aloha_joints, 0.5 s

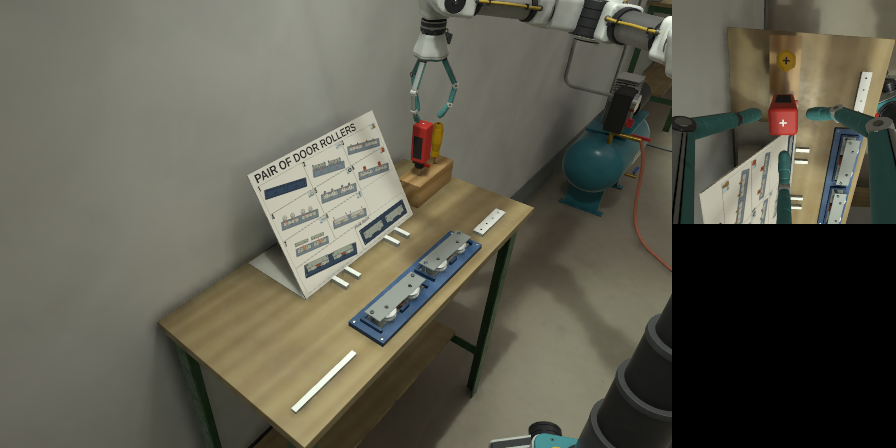R joints 74 72 -66 99 86 -100 -99, 525 -502 254, 0 0 -100, -57 82 1, 61, tips 0 -37 199, 32 18 199, -32 19 199. Torso joints 481. Base. Camera 490 732 801, 18 -78 -60, -98 -21 -1
[1.288, 1.258, -1.144, 1.731, 1.507, -1.739, -1.731, 0.35, 0.000, -0.037, 0.199, 0.032, 0.018, 0.199, -0.032, 0.019, 0.199, 0.481, 0.000, 0.000, 0.000]

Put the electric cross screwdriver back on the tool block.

[1.319, 1.252, -1.126, 1.726, 1.523, -1.787, -1.728, 0.35, 0.000, -0.038, 0.199, 0.032, 0.018, 0.199, -0.032, 0.019, 0.199, 0.481, 0.000, 0.000, 0.000]
